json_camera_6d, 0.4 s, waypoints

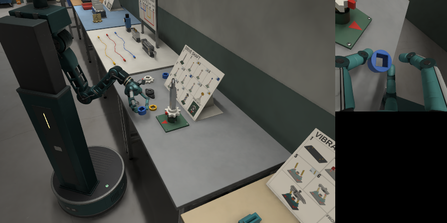R -160 -12 1255, 26 93 -26, -92 16 -36, 43, tips 0 -50 152, 24 14 153, -10 6 154. Base. Camera 839, 1 -79 -62
{"arm": {"position": [-0.160, -0.012, 1.255], "rotation": [0.290, -0.333, -0.897, -0.920, 0.160, -0.357], "gripper": 0.043, "thumb": [0.000, -0.050, 0.152], "index": [0.024, 0.014, 0.153], "middle": [-0.010, 0.006, 0.154]}, "base": [0.000, 0.000, 0.000]}

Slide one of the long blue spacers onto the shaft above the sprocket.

{"arm": {"position": [-0.102, -0.115, 1.168], "rotation": [0.251, -0.316, -0.915, -0.956, 0.068, -0.286], "gripper": 0.028, "thumb": [0.000, -0.036, 0.150], "index": [0.024, 0.014, 0.153], "middle": [0.000, 0.000, 0.149]}, "base": [0.000, 0.000, 0.000]}
